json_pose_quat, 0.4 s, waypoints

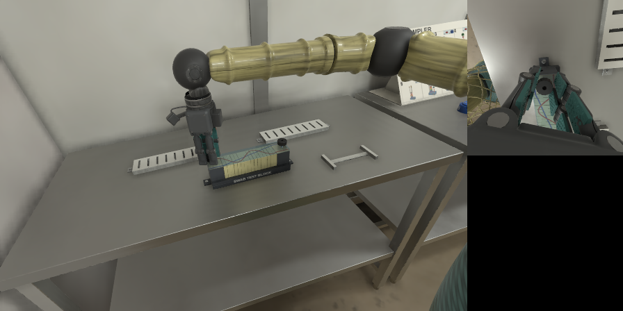R 635 312 95, 0 0 -100, 92 -38 0, 27. Base. Camera 95 359 457, 80 -17 -57, -27 -96 -10
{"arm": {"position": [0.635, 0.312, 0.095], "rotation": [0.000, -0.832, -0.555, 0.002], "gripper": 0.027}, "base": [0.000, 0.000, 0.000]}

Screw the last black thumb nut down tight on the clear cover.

{"arm": {"position": [0.636, 0.310, 0.095], "rotation": [0.001, -0.950, -0.313, 0.003], "gripper": 0.000}}
